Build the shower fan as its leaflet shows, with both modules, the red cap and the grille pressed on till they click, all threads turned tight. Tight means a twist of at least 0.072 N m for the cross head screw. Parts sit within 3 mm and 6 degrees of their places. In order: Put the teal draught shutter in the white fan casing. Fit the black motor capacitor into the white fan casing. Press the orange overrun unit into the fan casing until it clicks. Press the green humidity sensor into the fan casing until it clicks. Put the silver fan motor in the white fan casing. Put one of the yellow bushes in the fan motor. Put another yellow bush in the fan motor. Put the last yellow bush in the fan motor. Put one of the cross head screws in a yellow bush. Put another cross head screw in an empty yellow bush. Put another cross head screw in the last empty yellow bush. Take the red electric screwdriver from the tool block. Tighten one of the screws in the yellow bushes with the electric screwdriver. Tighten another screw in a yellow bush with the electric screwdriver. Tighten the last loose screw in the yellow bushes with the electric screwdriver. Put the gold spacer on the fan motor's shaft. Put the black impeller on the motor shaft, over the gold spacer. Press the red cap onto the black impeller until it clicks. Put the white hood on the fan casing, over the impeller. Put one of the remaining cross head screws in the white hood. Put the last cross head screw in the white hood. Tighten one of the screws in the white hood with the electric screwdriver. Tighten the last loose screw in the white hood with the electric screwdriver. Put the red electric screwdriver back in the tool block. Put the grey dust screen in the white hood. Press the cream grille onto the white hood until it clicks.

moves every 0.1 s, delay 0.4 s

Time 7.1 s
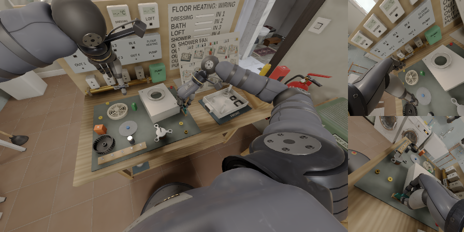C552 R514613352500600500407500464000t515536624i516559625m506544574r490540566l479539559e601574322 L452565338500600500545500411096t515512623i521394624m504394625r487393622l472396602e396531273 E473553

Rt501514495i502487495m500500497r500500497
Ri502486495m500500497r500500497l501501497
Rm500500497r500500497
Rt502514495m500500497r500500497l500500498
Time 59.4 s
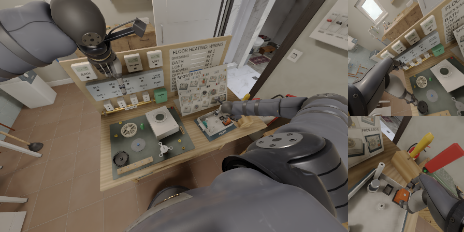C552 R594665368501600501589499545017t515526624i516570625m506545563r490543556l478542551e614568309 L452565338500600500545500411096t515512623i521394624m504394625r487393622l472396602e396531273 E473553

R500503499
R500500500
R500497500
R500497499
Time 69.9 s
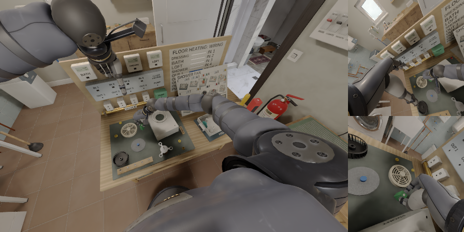C552 R445666359500600500401500514004t520533624i515560625m507545563r490542556l478541551e540590335 L452565338500600500545500411096t515512623i521394624m504394625r487393622l472396602e396531273 E473553

R500476500t499512496
R500464500
R500459500e508478510
R500464500e506480509
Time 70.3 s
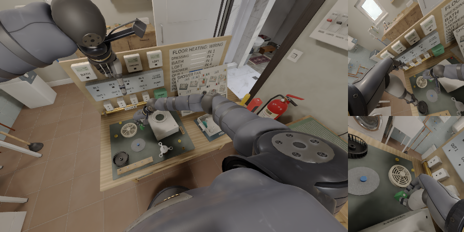C552 R445666359500600500401500514005t518533624i515561625m507545563r490543556l478542551e540590335 L452565338500600500545500411096t515512623i521394624m504394625r487393622l472396602e396531273 E473553

R500474499e504486506
R500486499
hold
hold
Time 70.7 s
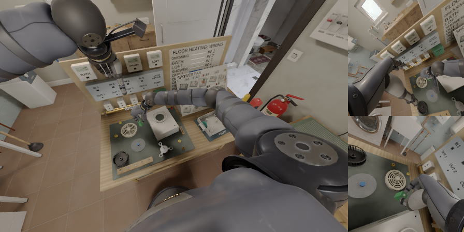C552 R445653359499600500401499514005t517533624i515561625m507545563r490543556l478542551e544583339 L452565338500600500545500411096t515512623i521394624m504394625r487393622l472396602e396531273 E473553

Rt499512496
hold
B500500505
R500500500 B500500514
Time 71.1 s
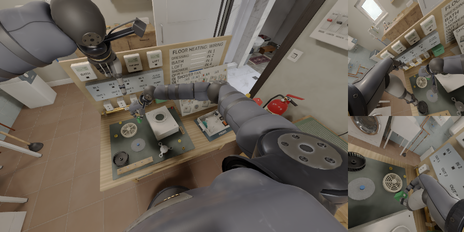C552 R445645359500600500401500514005t517533624i515561625m507545563r490543556l478542551e545579340 L452565338500600500545500411096t515512623i521394624m504394625r487393622l472396602e396531273 E473553

B500500524
R498500499 L498500499 B500500534
B500500543
B500500552
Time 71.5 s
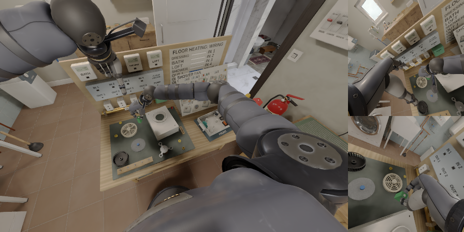C552 R445645359500600500401500514005t516533624i515561625m507545563r490543556l478542551e545579340 L452565338500600500545500411096t515512623i521394624m504394625r487393622l472396602e395531273 E473553

L499499499 B500500559
R499499499 L499499499 B500500565
B500500570
L499500499 B500500575
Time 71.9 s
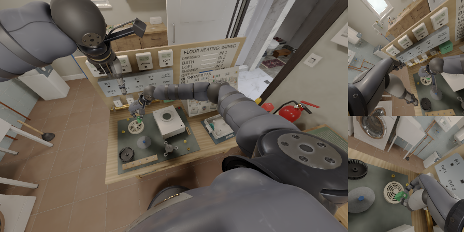C552 R445645359499600500401500514005t516533624i515561625m507545563r490543556l478542551e544579340 L452565338500600500545500411096t515512623i521394624m504394625r487393622l472396602e395531273 E473553

B500500578
B500500580
R500500499 B500500581
B500500581
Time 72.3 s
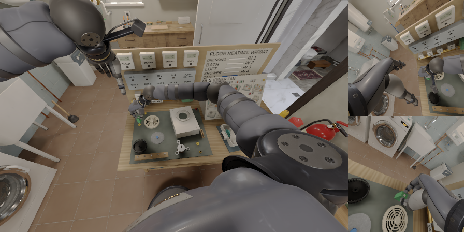C552 R444645359500600500401500514005t516533624i515561625m507545563r490543556l478542551e544579340 L451565338500600500545500411096t515512623i521394624m504394625r487393622l472396602e395531272 E473553

B500500580
B500500577
B500500572
B500500566
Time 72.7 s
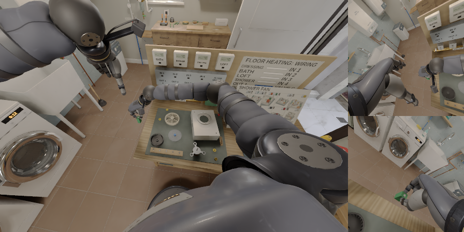C552 R444645359500600500401500514005t516533624i515561625m507545563r490543556l478542551e544579340 L451565338500600500545500411096t515512623i521394624m504394625r487393622l472396602e395531272 E473553

B500500560
B500500554
Rt499512497 B500500546
R501500501 L501500500 B500500536
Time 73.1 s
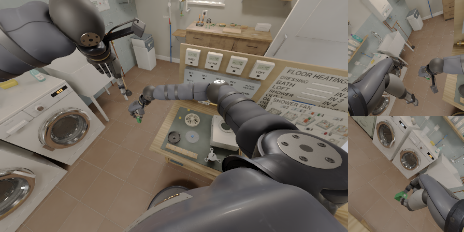C552 R444645359500600500401500514005t516533624i515561625m507545563r490543556l478542551e545579340 L451565338500600500545500411096t515512623i521394624m504394625r487393622l472396602e396531272 E473553

L502500500 B500500526
R502499501 B500500517
R503499501 L503500501 B500500508
Rt502512496 B494500501
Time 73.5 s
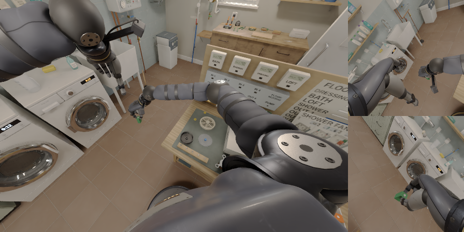C552 R444645359500600500401500514005t515533624i515561625m507545563r490543556l478542551e544579340 L451565338500600500545500411096t515512623i521394624m504394625r487393622l472396602e395531273 E473553

B481500499
B467500499
B455500499
B446500499
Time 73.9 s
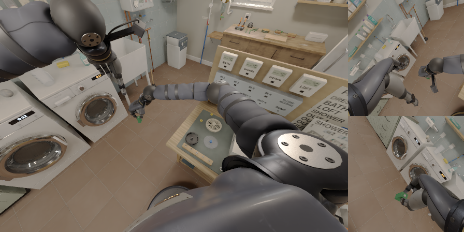C552 R445645359500600500401500514005t514533624i516561625m507545563r490543556l478542551e545579340 L452565338500600500545500411096t515512623i521394624m504394625r487393622l472396602e396531273 E473553

B440500499
B439500499
B442500499
B449500499
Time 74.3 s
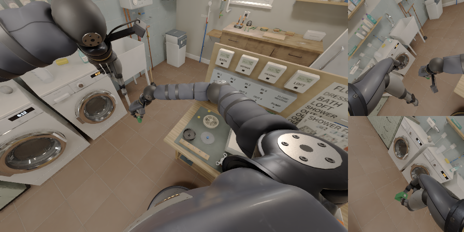C553 R446646358500600499401500514005t514533624i516561625m507545563r490543556l478542551e547579337 L452566337500600499545499411096t515512623i521394624m504394625r487393622l472396602e397531270 E473553

B459500500
B471500500
Rt503512496 L499500501 B485500500
B496500497
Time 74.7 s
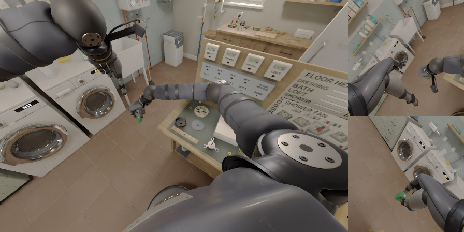C552 R445645360499600500401499514005t514533624i516561625m507545563r490543556l478542551e544580342 L452564339500600501545501411096t515512623i521394624m504394625r487393622l472396602e395531275 E473553

B501500489
B501500479
B501500469
R503498498 B500500459
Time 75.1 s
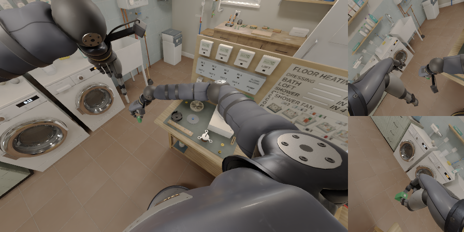C552 R445645360499600501401499514005t514533624i516561625m507545563r490543556l478542551e544580342 L452564339500600500545501411096t515512623i521394624m504394625r487393622l472396602e395531274 E473553

L504498498 B500500450
R502500500 B500500443
B500500437
L500501501 B500500431
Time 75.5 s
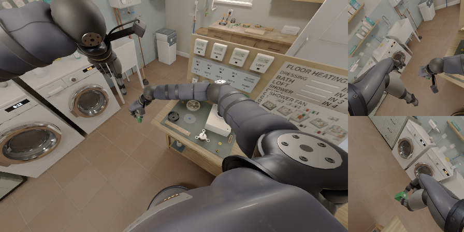C553 R445646359500600500401500514005t515533624i516561625m507545563r490543556l478542551e546579340 L452565338500600500545500411096t515512623i521394624m504394625r487393622l472396602e396531272 E473553

B500500426
R502499499500501500500 B500500422
L502499499 B500500420
B500500419
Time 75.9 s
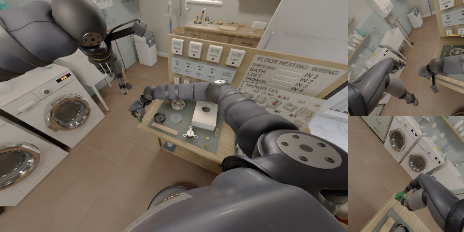C552 R445645359500600500401500514005t515533624i516561625m507545563r490543556l478542551e545579340 L452565339500600500545500411096t515512623i521394624m504394625r487393622l472396602e396531273 E473553

B500500419
B500500421
B500500424
B500500427
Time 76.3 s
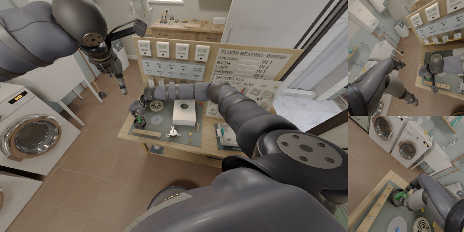C552 R445645359500600500401500515005t515533624i516561625m507545563r490543556l478542551e545579340 L452565338500600500545500411096t515512623i521394624m504394625r487393622l472396602e396531273 E473553

B500500432
B500500439
B500500447
B500500455
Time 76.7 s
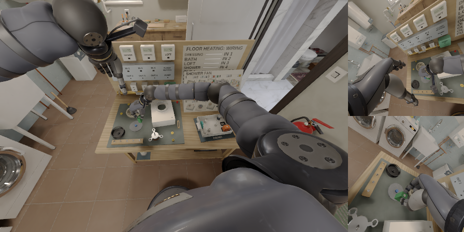C552 R445645359500600500401500515005t515533624i516561625m507545563r490543556l478542551e545579340 L452565338500600500545500411096t515512623i521394624m504394625r487393622l472396602e396531273 E473553

R499499499 B500500463
L498500499 B500500473
R498500499 B500500483
R497500499500499500500 L498500499 B500500493
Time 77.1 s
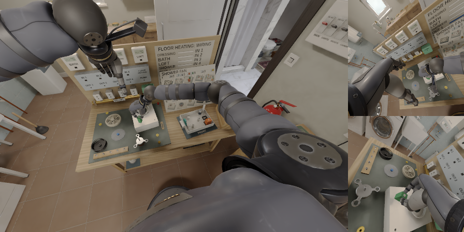C552 R445645359500600500401500515005t515533624i516561625m507545563r490543556l478542551e545579340 L452565338500600500545500411096t515512623i521394624m504394625r487393622l472396602e396531273 E473553

hold
hold
hold
hold
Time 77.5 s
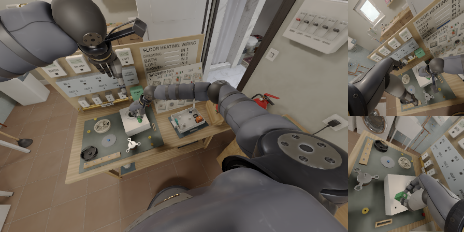C552 R445645359500600500401500515005t515533624i516561625m507545563r490543556l478542551e545579340 L452565338500600500545500411096t515512623i521394624m504394625r487393622l472396602e395531273 E473553

R505494501
R512490503500501500500
R524493507500505500500
R536499510500509500500
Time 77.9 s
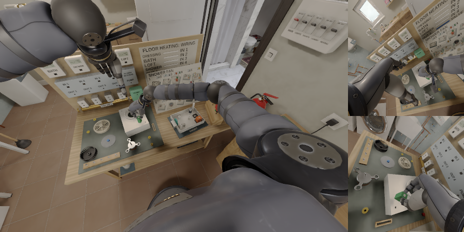C552 R445645359500600500401500514005t515533624i516561625m507545563r490543556l478542551e545580340 L452565338500600500545500411096t515512623i521394624m504394625r487393622l472396602e396531273 E473553

R545503512500511500500
R548504513500511500500
R548504513500510500500e541494493
R548503513500510500500e539492492
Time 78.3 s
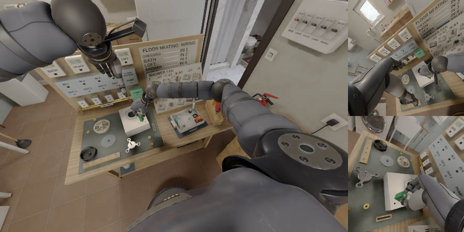C552 R450643361500600500401500517005t516533624i516561625m507545563r490543556l478542551e551578341 L452565338500600500545500411096t515512623i521394624m504394625r487393622l472396602e396531273 E473553

R548503513499510500500
R549504512499510499500
R548504512500511499500
R548503513500511500500
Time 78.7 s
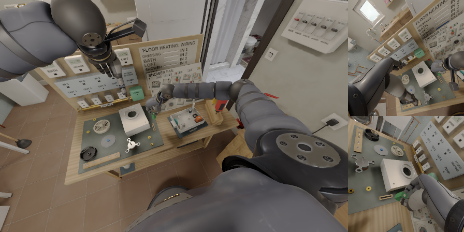C552 R470644366499600500405499532005t516533624i516561625m507545563r490543556l478542551e568577338 L452565338500600500545500411096t515512623i521394624m504394625r487393622l472396602e395531273 E473553

R548503513500510500500
R548504513500510500500
R548504513500510499500
R549503513500510499500e523488485
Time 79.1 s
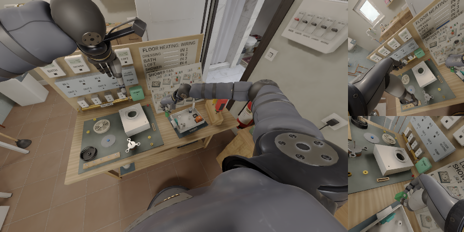C552 R491645372500600500412500547005t516533624i516561625m507545563r490543556l478542551e584574333 L452565338500600500545500411096t515512623i521394624m504394625r487393622l472396602e396531273 E473553

R549503513500511500500e522486485
R548503513500511500500
R545504512500510500500
R540504511500508500500t500512497
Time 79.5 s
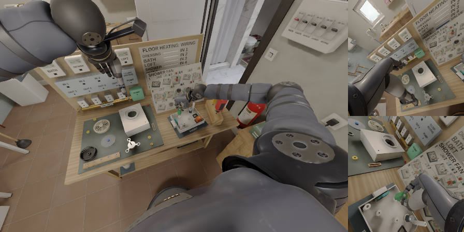C552 R512647377500600500420500560005t516533624i516561625m507545563r490543556l478542551e597571326 L452565338500600500545500411096t515512623i521394624m504394625r487393622l472396602e396531273 E473553

R527505508500506500500
R515507504
R506505501500501499500
hold
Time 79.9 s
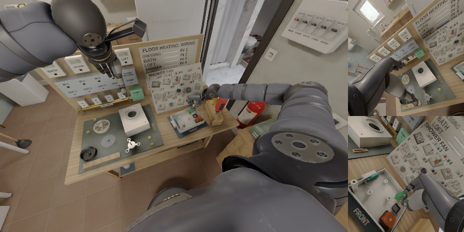C552 R533649383500600500431500572005t516533624i516561625m507545563r490543556l478542551e605566319 L452565338500600500545500411096t515512623i521394624m504394625r487393622l472396602e396531273 E473553

hold
hold
hold
hold
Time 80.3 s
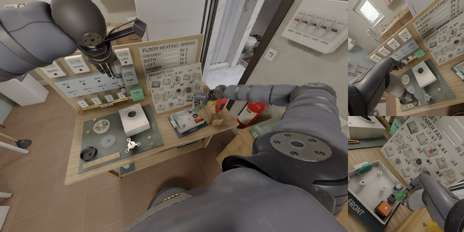C552 R541651385500600500435500576005t515533624i516560625m507545563r490543556l478542551e607566317 L452565338500600500545500411096t515512623i521394624m504394625r487393622l472396602e396531273 E473553

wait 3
R497505500498500499500
R495511499496500499500t502513496
R496517499497500499500
R498520500
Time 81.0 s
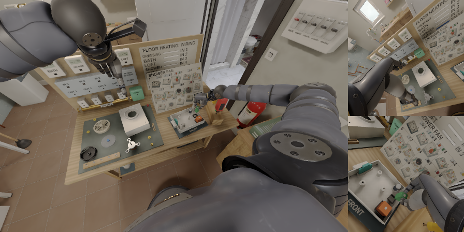C552 R541651385500600500435500576005t515533624i516560625m507545563r490543556l478542551e607566317 L452565338500600500545500411096t515512623i521394624m504394625r487393622l472396602e396531273 E473553

R500518500
R500514499
R500509499
R501508499
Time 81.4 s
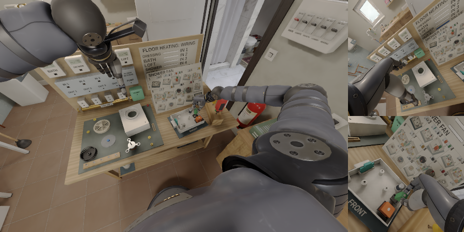C552 R540656385502600496435504576005t515533624i516561625m507545563r490543556l478542551e605568319 L452565338500600500545500411096t515512623i521394624m504394625r487393622l472396602e396531273 E473553

R500506500
R499506500
hold
hold
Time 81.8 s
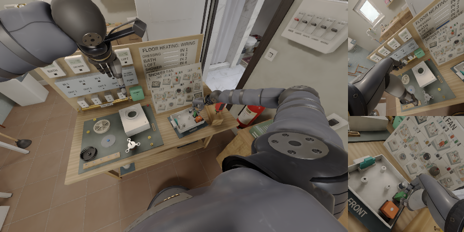C552 R540662385502600496435504576005t515533624i516561625m507545563r490543556l478542551e603571321 L452565338500600500545500411096t515512623i521394624m504394625r487393622l472396602e396531273 E473553

hold
Rt503515495i502486495
R499506498t505522492i504479492
R499510498t505523491i504478491
R499514498
R498518497t503522492i503477491
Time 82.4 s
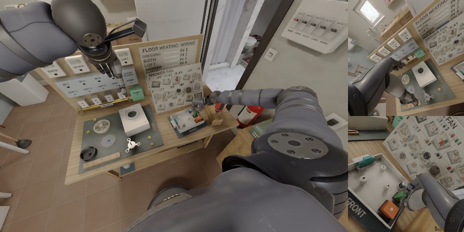C552 R540663385502600497435503576005t514533624i516560625m507545563r490543556l478542551e602571321 L452565338500600500545500411096t515512623i521394624m504394625r487393622l472396602e396531273 E473553

R498521496
R498518497
hold
R498504496
